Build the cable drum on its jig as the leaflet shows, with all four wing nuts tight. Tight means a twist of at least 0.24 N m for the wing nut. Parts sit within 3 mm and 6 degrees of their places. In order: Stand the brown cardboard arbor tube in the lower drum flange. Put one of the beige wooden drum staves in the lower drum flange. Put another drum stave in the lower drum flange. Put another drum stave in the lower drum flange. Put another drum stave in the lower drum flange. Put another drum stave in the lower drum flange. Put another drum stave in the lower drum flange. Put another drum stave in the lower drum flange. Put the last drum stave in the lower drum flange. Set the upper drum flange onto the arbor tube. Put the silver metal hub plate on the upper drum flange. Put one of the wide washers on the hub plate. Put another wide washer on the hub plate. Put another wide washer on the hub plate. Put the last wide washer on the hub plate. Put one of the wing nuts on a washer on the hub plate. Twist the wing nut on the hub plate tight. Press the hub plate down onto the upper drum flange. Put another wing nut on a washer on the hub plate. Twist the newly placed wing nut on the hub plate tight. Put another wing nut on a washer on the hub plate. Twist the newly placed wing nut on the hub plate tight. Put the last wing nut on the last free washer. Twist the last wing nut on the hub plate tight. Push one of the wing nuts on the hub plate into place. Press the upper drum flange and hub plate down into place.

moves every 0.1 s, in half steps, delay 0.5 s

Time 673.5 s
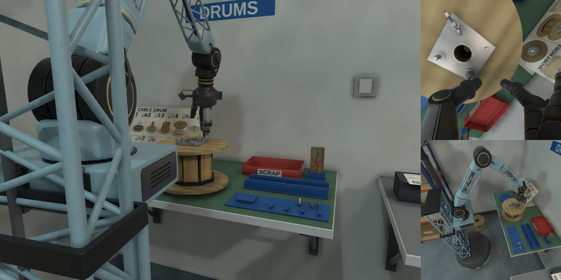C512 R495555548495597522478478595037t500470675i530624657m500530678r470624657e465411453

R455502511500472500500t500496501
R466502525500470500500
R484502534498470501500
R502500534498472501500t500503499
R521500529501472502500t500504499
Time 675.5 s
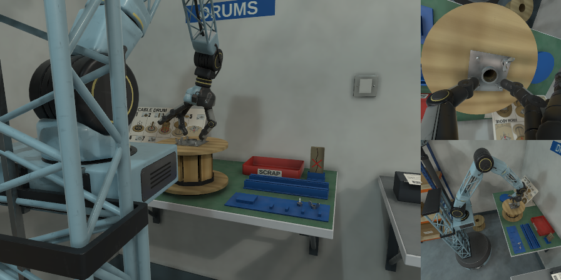C512 R483555535478597505405477520044t500463676i530624657m500530678r470624657e481411447

R544502490501470502500t500498500
R536502471500470500500t500496500
R524502460499472498500t500495501
R519500469502474493500t500494501
R520502484504478486500t500494501
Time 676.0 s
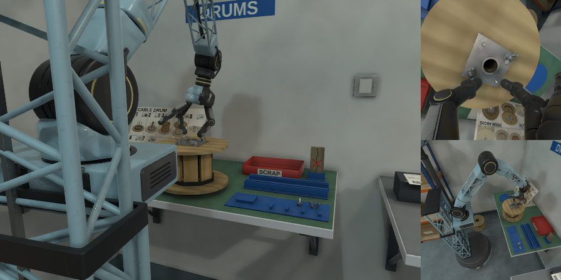C512 R485555542478597498403478494037t500470676i530624657m500530678r470624657e484416453

R514504501505478481500t500495501
R505502516506480479500t500499500
R500500516506488488500t500501500
R502500506503496495500
R503500500
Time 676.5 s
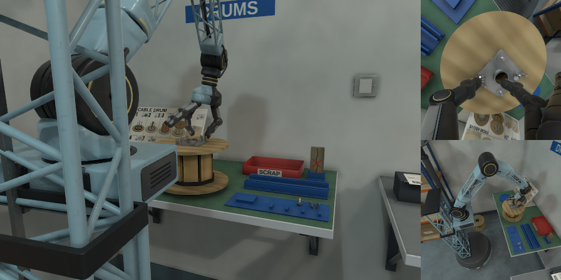C512 R492555536482598494407481467039t500468676i530624657m500530678r470624657e489416451

hold
hold
hold
Rt500515500m500492501
hold
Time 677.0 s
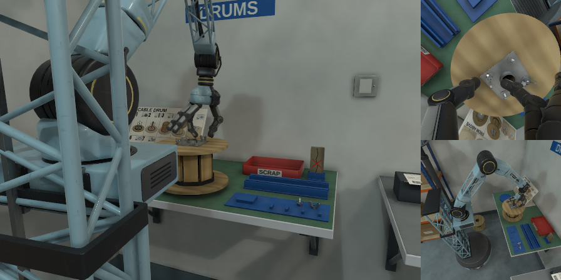C512 R494556538493600497411493456041t500466676i530624657m500530678r470624657e484414451

Rm500492501
Rm500491499
hold
hold
hold
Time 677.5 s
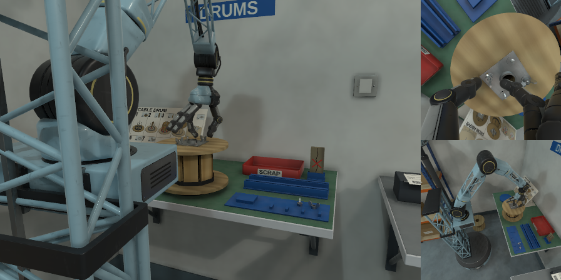C512 R493556538494600497411493456031t500473676i530624657m500527679r470624657e484414451

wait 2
R502506499500540497500
R503510500500574497500
R500510500500556497500
R502508499500524497500
R500504500500520500500e484498505
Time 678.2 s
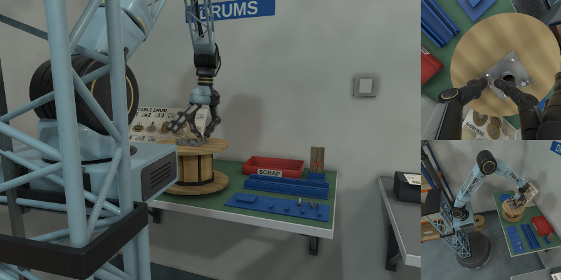C512 R493556538494600497411493456012t500481676i530624657m500517678r470624657e484414451

R500502500500534500500t500500499
R498502501500550500500
R499500498500562500500
R499500498500570500500
R500500500500578500500t500502500
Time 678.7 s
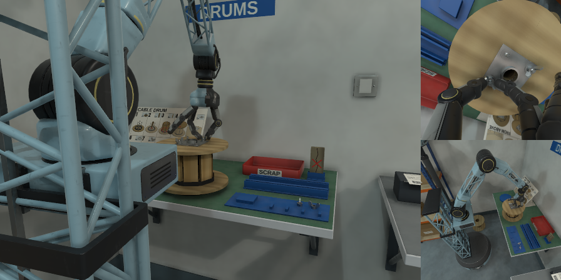C512 R494558538495600499400495492012t500481676i530624657m500517678r470624657e480414452

R500500500499584498500t500503500
R500500500499586498500t500504500m500498500
R498500501502586499500t500505500m500497500
R498500501502584499500m500496500
R498500501500576500500
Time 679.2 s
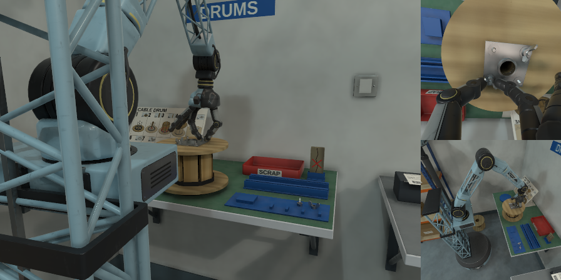C512 R494558538495600502409494541013t500480676i530624657m500517678r470624657e474413454

R500502503500568500500
R500502503500558500500t500501499m500499499
R498502501499548498500t500502497m500498497e466504509
R500502503499528498500t500503496
R500500503502510499500t500505495m500497497
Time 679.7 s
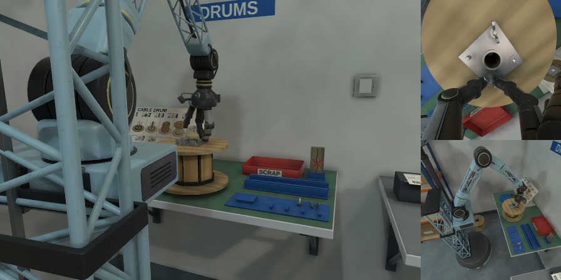C512 R494558538498600505467494594014t500481677i530624657m500518679r470624657e464412455

Rt500507496m500496498
Rt500509497m500495499
R500498503500504500500
R500496503500532500500
R500496503500562500500
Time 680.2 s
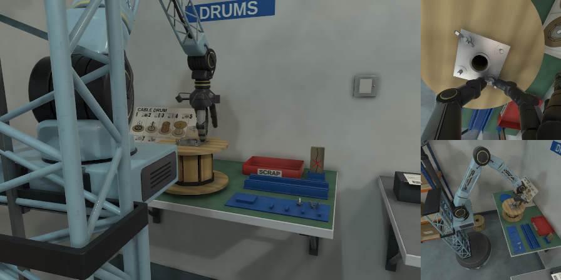C512 R494559538501600505514495599015t500479676i530624657m500518678r470624657e456412457

R500496503500568500500
R500496503500558500500
R500496503500536500500t500503501m500498500
Rt500504502m500496501
Rt500507502m500495500
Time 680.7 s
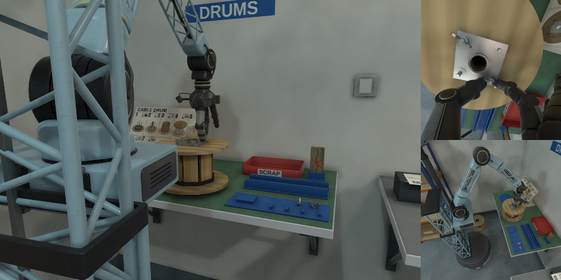C512 R494559538501600505524494597015t500480675i530624657m500518678r470624657e455412457

Rt500509500m500493499
R500500503500504500500t500511498m500492497
R500502503500514500500t500512495m500492496
R499500506500526497500
R499500506500528497500
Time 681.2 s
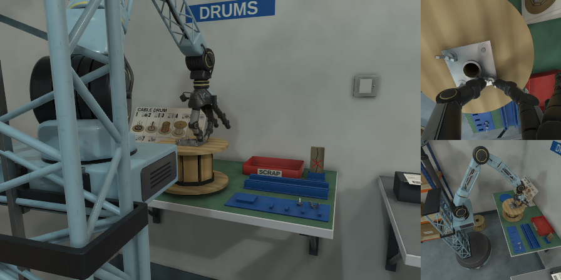C512 R494558538503600505560495580016t500479677i530624657m500518679r470624657e449414459

R501500504500526500500t500500496m500495497
R501498507501520502500t500500495m500493496
R499498508t500500495m500491496
Rt500505495m500491496
Rt500509497
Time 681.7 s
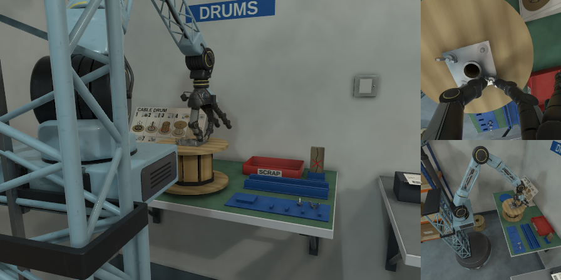C512 R494558538503600504566495575015t500481678i530624657m500520680r470624657e447414459

R495494504501504502500t500498501m500499500
R495492504501476502500t500504500i500496503m500490497r500496504
R498490501501448502500t500510497i500493506m500481492r500493506e523490487
R505476496501454502500t500513495i500492506m500480491r500493506
R516464487500474500500t500511496i500492506m500488495r500492506
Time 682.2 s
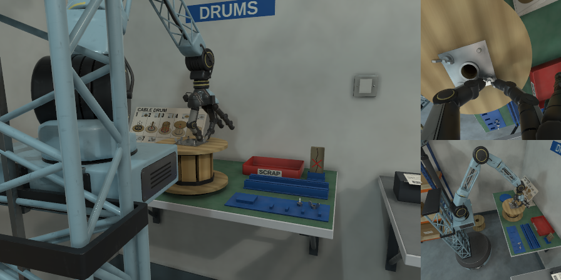C512 R494559538504600503573495569016t500477674i530624657m500516677r470624657e446415460

R545468466500474500500t500504499i500492506m500495498r500492506
R575484447498460501500t500494503i500508494m500515505r500508493
R594496439500452503500t500494503
R596500434501448502500i500510492
R593500434500448500500
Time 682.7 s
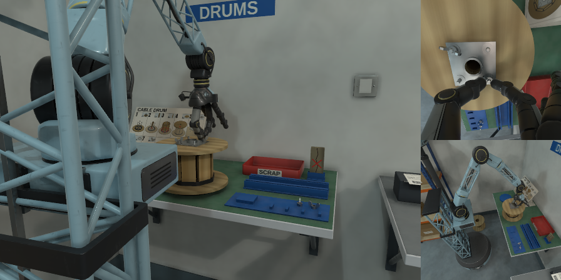C512 R494557538503600505553494585007t500479675i530619661m500509675r470620661e449412457

R592502433500448500500t500499501
R592510435500446500500
R590520437500446500500
R586532441500446500500
R585546443500446500500e575522493
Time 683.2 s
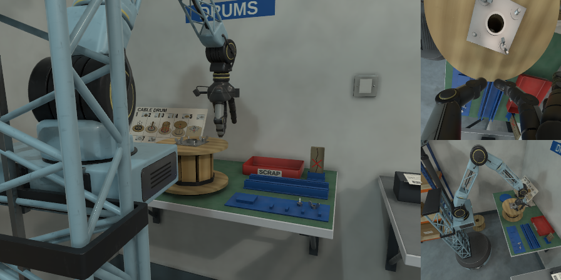C512 R514552525501600506514494599014t500480675i530623659m500517677r470623658e464407448

R584560442500444500500e581530498
R580572443501442502500e590538496
R578580444501442502500
R578582447502442499500
R576580448502444499500
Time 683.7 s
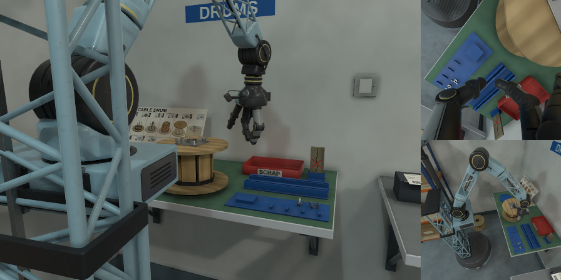C512 R538556507498600506464494593017t500479676i530624657m500519678r470625657e483408441

R569576452502448499500
R558568458500456500500
R538554471500472500500
R520538486502486499500
R506518495502494499500
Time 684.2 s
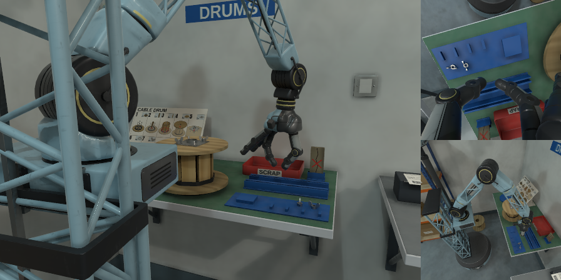C512 R560576492494600504420493560017t500479676i530624657m500519678r470625657e508419440

hold
hold
R500500500
hold
R500510500t500504500m500497500
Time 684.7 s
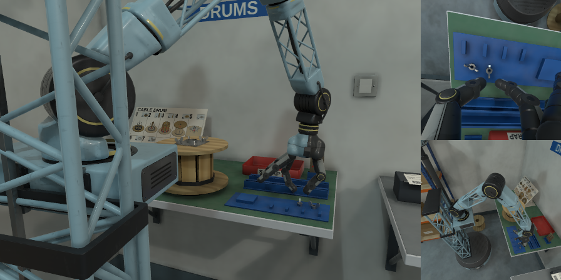C512 R573592483492600502405492530017t500479676i530624657m500519678r470625657e526431437

R498524501500500497500t500505500m500496500
R500532503t500505500m500496500
R498530501t500505500m500496500
R500520500t500505500m500496500
R500508500t500505500m500496500
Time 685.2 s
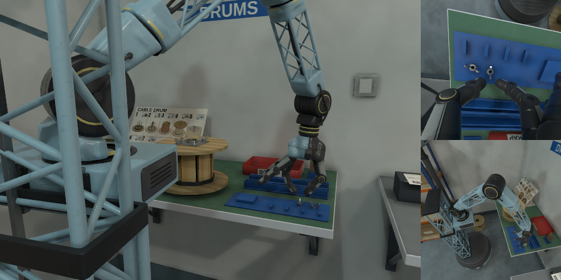C512 R574593482493600502405493529017t500479676i530624657m500519678r470625657e527432436

Rt500505500m500496500
Rt500501500m500499500
Rt500504498i500498501m500494497r500498502
Rt500508496i500493506m500487494r500494505
R500496500t500511495i500493506m500483492r500493506
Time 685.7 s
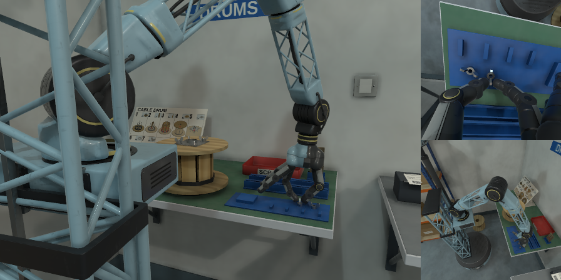C512 R573600483494600502405493529005t500485676i530624657m500513678r470625657e529436439

R500490500i500492506r500492506
R497476503i500492506r500492506
R494458505500502500500i500492506r500492506
R475438517500506500500i500492505r500492505e458458499
R451422532500512500500i500492505r500492505e435446506
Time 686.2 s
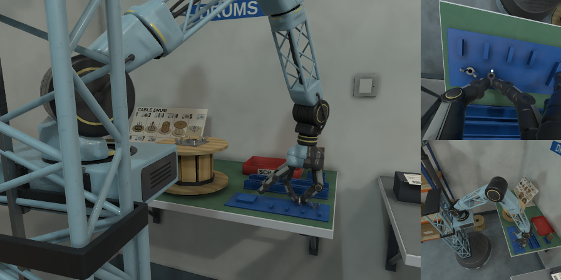C512 R573600483494600502404494529000t500488676i530622659m500511677r470623659e529436439

R434412546500518500500i500492505r500492505e423440506
R425410551498520501500i500492505r500492505e419442505
R423412555498520501500i500493503r500492504e417448503
R423414555498520501500e419452499
R423414555498520501500i500497501r500495502e421456495
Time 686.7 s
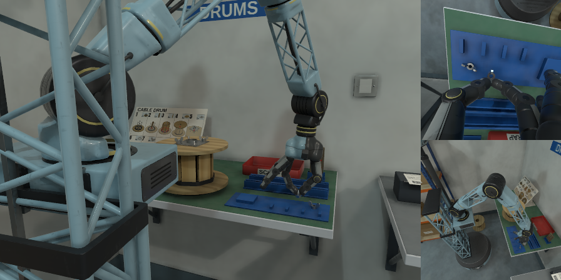C512 R572594483494600502405494530000t500489675i530611668m500510677r470612667e524430438

R421416554500520503500i500497501r500496502e422460494
R416424558501520502500e427466495
R410434563500520500500e433472500
R405450567498520501500
R401466568498520501500
